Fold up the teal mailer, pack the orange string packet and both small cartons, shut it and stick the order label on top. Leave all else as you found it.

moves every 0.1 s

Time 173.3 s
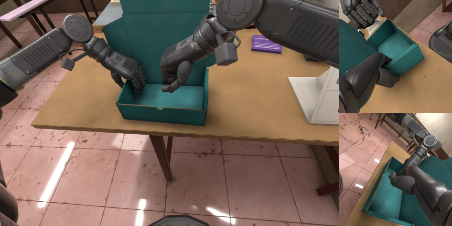C554 R497576326494600501402494521000t539570601i520541570m506540573r490537574l475537575e584541275 L458598347499600499402500521009t515462622i520437625m504437625r488438621l472439609e386558297 E521541

Rt497496501i500500494m500500493r500501485l503500480
Rt499498500i500501496m500501495
Rt512490507i500501497
Rt514485509
Rt511484509m500500499
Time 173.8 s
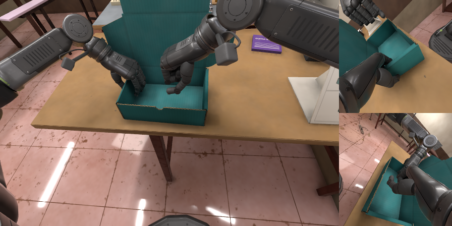C554 R497576326494600501402494521000t545558608i520542564m505540564r490538559l478537555e584541275 L458598347499600499402500521009t515462622i520437625m504437625r488438621l472439609e386558297 E521541

Rt508482508
Rt507481507
Rt507481505
Rt507480503
Rt507479501
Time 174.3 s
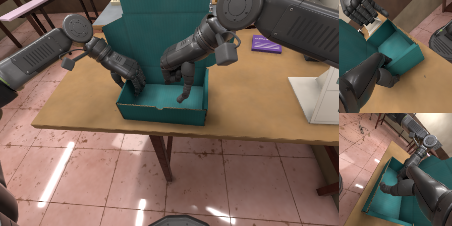C554 R497576326494600501402494521000t557530618i520542564m505540564r490538559l478537555e584541275 L458598347499600499402500521009t515462622i520437625m504437625r488438621l472439609e386558297 E521541

Rt506479499
Rt506479497
Rt506479495
Rt506479494
Rt505480492
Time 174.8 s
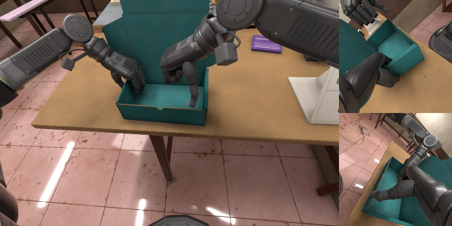C554 R497576326494600501402494521030t567496614i520542564m505540564r490538559l478537555e584541275 L458598347499600499402500521009t515462622i520437625m504437625r488438621l472439609e386558297 E521541

Rt505481490
Rt505485490
R500499499t505491493
Rt504496495 Lt500489496i500512497m501506498r500500501l500501500
Rt504497496
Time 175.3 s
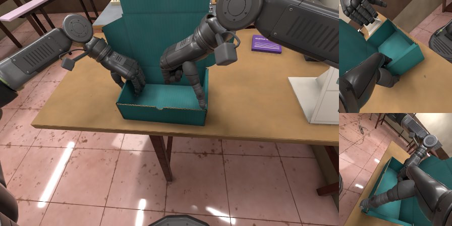C554 R497577326494600501402494521051t575475601i520542564m505540564r490538559l478537555e584541275 L458598347499600499402500521009t515462622i521437625m504437625r488438621l472440609e386558297 E521541

Rt503497496
Rt502496496 Lt500488496i500512496r500503499l500501500
Rt505497493
R499498498500500501500t507499493
R489500498501499503500
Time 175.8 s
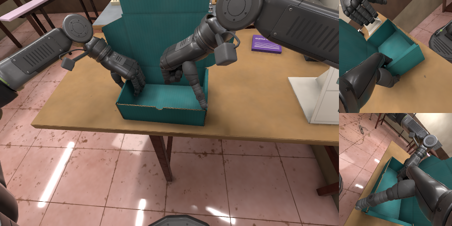C554 R497576326493600501402493521053t582473594i520542564m505540564r490538559l478537555e584541275 L458598347500600499402500521009t515462623i522438626m504438625r487439621l472441609e386558297 E521541

R478502498501498505500t504501496
R470503498502498507500t506502495
R469503498502498507500t505501496e484509507
R469503498502498507500t502500499e483509507
R470504498501498507500t503500497e482510507
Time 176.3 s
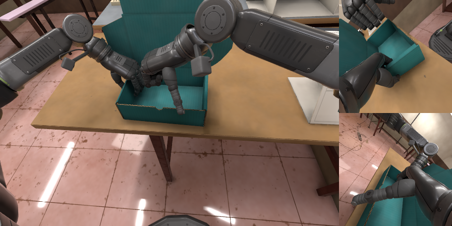C554 R482578326483598503403483517048t590478589i520542564m505540564r490538559l478537555e577545278 L458598347499600499402500521009t515462623i522438626m504438625r487439621l472441609e387558297 E521541

R470504498501498507500t505499493
R470504499502498506500t506499491e480506506
R470504500502499504500t506500492e478498506
R469505502501499502500t504501495e474497506
R469506503t503501496e470501506 Le500497500
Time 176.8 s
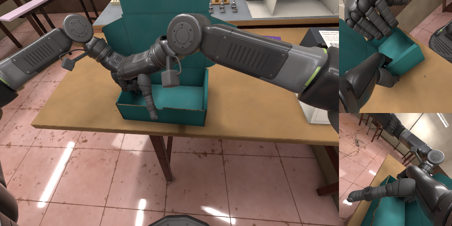C554 R466581327474597504404474514047t598479580i520542564m505540564r490538559l478537555e566547282 L458598347499600499402500521009t515462623i522438626m504438625r487439621l472441609e387558297 E521541

R471507503t504501495
R477510502
R486514500t503501497
R494510500t504501493
Rt504500492
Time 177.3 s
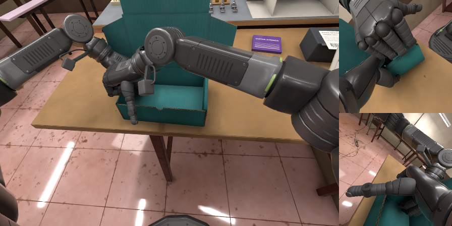C554 R455587328474597504404474514042t604484575i520542564m505540564r490538559l478537555e556550283 L458599347499600499402500521009t515462623i522438626m504438625r487439621l472441609e387557297 E521541

Rt503499493
Rt502500496 Lt501487495r500501500
Rt502501497
R502501498t503502496
R504504498t503502496
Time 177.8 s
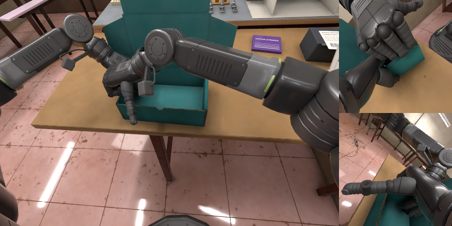C554 R456587328474597504404474514042t609484566i520542564m505540564r490538559l478537555e556550283 L458598347500600499402500521009t515462622i522438626m504438625r487439622l472441609e387557297 E521541

R505508498
R503509498
R501509498
R501509498
R502512498
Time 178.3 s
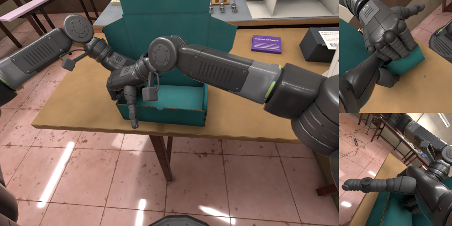C554 R456591328473596504405473514038t611488565i520542564m505541563r490538559l478537555e558553283 L458599347499600500402500521008t515461622i522438625m504439625r487439622l472441609e387557297 E521541

R503514498 Li499511496m500505498r500502499l500501500
R503516498 Lt502488496r500502499
R504518498
R504518498499500500500
R503517498499500504500e505514499
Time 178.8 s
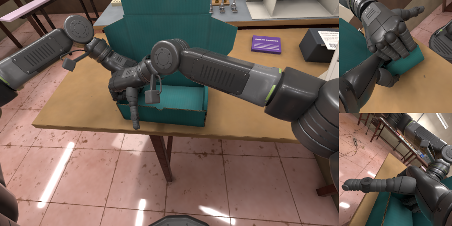C554 R457592329472596505405472514039t611488565i520542564m505542562r490538559l478537555e559555283 L458599348499600499402500521005t515460622i521440625m504440624r487441621l472442609e387557298 E521541

R503517498499500506500m500499501
R503517498500499507500
R502517498500499506500m500499501
R502517498499500503500
hold
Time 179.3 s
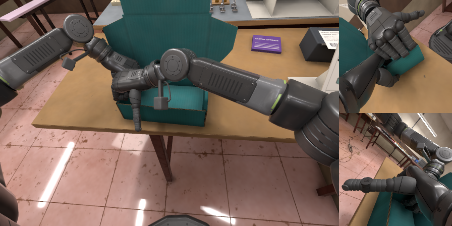C554 R456592329460591507410459513039t611488565i520542564m505543562r490538559l478537555e562561282 L458599348499600499402500521005t515460622i521441625m504441624r487441621l472442609e387557298 E521541

Rm500499501 Lt502487496
hold
R502515498 Lt502490497i500508498
R501508498498500496500 Lt501496498i500503499m500501499
R501498498497500494500 Lt500500499i500499500m500499500r500499500
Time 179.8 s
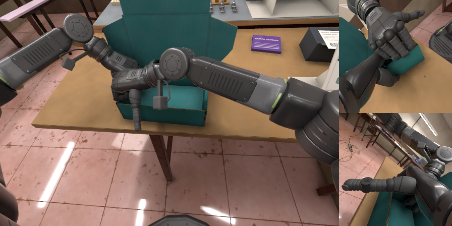C554 R456591328463592507408462513040t611488565i520542564m505543563r490538559l478537555e562560282 L458598347500600499402500521006t515461623i521440625m504441624r487441621l472442609e387557298 E521541

R502486498497500492500 Lt500501500m500498500r500498500l500498500
R505474497498500491500 Lt500501500i500498500m500498500r500497500l500497500
R514468493499504492500e506463500 Lt500502500i500498500m500497500r500497500l500497500
R524472489499508494500e521462495 L500496498t500506500i500495500m500495500r500494500l500494500
R534476487498512496500e532464491 L501482498t500514501i500489500m500489501r500489501l500490501
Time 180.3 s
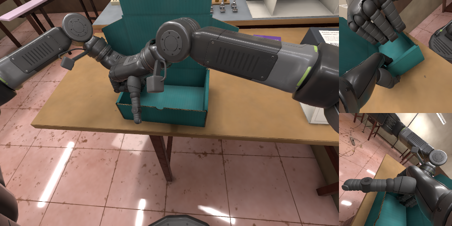C554 R464580325476597506406475521039t611488565i520542564m505542563r490538559l478537555e565545282 L458597347500600499402500521016t515466623i521435625m504435624r487435621l472436609e387557297 E521541

R537480485498513497500e535465487 L502465499t500519501i500484500m500485501r500488501l500483500
R538482484498514498500e535468484 L500453498500499500500t500521501i500482500m500483501r500486501l498480500
R538482485499514498500e533469481 L496449496500497499500t500521501i500482500m500482500r500485501l500482499
R538482485499515498500e530467478 L485454487501490498500t500520500i500483500m500482500r500482501l501485498
R537482484498515498500e528469476 L473464476501482497500t500518500i499487500m500484500r500482499l502488496
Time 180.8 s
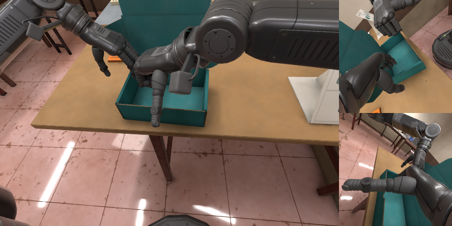C554 R483571318481598509413479545039t611488565i520542564m505542563r490538559l478537555e583526272 L454575344501600500401501512076t515498624i521407625m504407625r487410623l472408608e384551296 E521541

R537481484498514498500e525471475 L464472469501476496500t500511500i500491500r500486499l501491496
R537481484498514497500 L461476468501474495500i500495500l500494497
R539483484498514497500 L460478467500473495500
R539482485499514498500 L461478467500473495500
R539482485499514498500 L462478467500473495500
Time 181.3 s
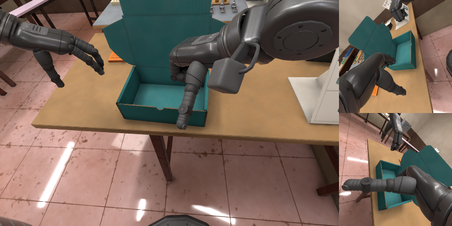C554 R503562311487599511427483566039t611488565i520542564m505542563r490538559l478537555e597513258 L434563328509599505407510466091t515506624i521400625m504400625r487399622l472400604e367546265 E521541

R536483486499514497500e517482470 L464479469501475496500e486498436
R524488490499509498500e509487480 L475486478500483497500e493501458
R509495495499504499500 L490494491
R501499500
hold
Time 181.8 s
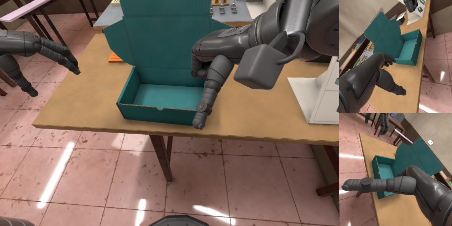C554 R511559308490599511434486574039t611488565i520542564m505542563r490538559l478537555e603509249 L426559321512599507416514448091t515506624i521400625m504400625r487399622l472400604e363546247 E521541

L501499500
hold
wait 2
L500499499
hold
L501498498
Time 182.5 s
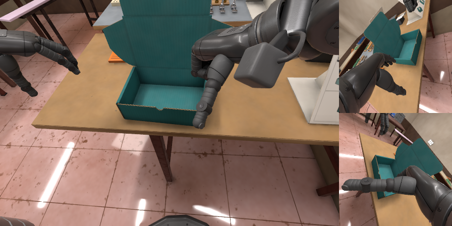C554 R511558308491599511434486574039t611487565i520542564m505542563r490538559l478537555e602509249 L426559321512599507416514448091t515506624i521400625m504400625r487399622l472400604e363546248 E521541

hold
hold
R505502492499499499500 L492499523499493502500t500505499i500495499m500494500r500495500l500496498
R510504484499498499500 L483499548497487505500t500510496i500490496m500489497r500489498l500491495
R513505481498497499500 L479499561496484506500t500515493i500486493m500485494r500487495l500488492
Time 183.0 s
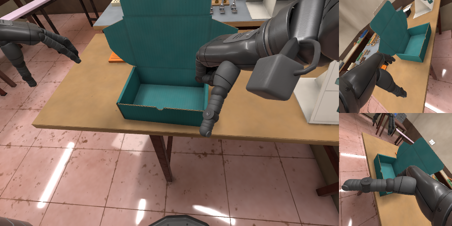C554 R514560305491599510433487573039t611487565i520542564m505542563r490538559l478537555e605509248 L421558334507600505422509438096t515513622i521393623m504392624r487391621l472394601e364546255 E521541

R512505481498497498500 L481500561496483506500t500515492i500486492m500487493r500486492
R511504481498498498500 L487502561497482505500t498510494i500490494m500490494l500495496
R511503480499498498500 L494505562498482504500t499505497l500496497
R512504480498497498500 L505509561499482503500t500502499l499496497
R512505481498497498500 L514512559500482502500l499496496
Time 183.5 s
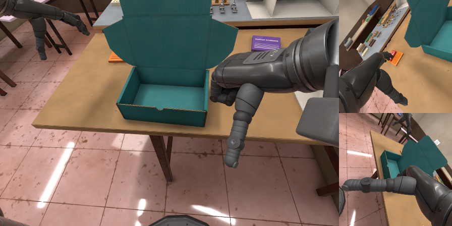C554 R520562295495600506429492570039t611487565i520542564m505542563r490538559l478537555e611512242 L418562365501600500444501417096t514526615i521381616m504380617r487380613l472386595e373548281 E521541

R512505481498498498500e509503488 L521515558501482501500l499496497
R512504481498498499500e509502486 L524515556502482500500e531504540
R512504480498497498500 L525515556503482500500
R512504480498497498500 L525515555503483500500
R511504480498498498500 L526517556502483500500
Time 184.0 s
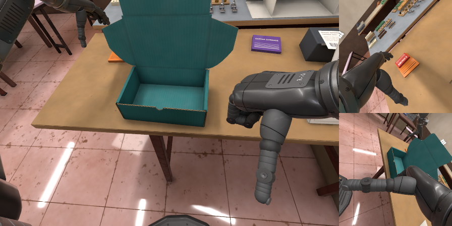C554 R526565285498600503426496567039t611487565i520542564m505542563r490538559l478537555e616514234 L429570394501600502472502404096t515526615i521381616m504380617r487380613l471383592e390551302 E521541

R511504481498498499500 L525519555502483500500
R511504481498497498500 L522527546502485501500
R511504482498497498500 L516535534502489501500
R507502488 L508525518
R502500494 L502510506501498500500
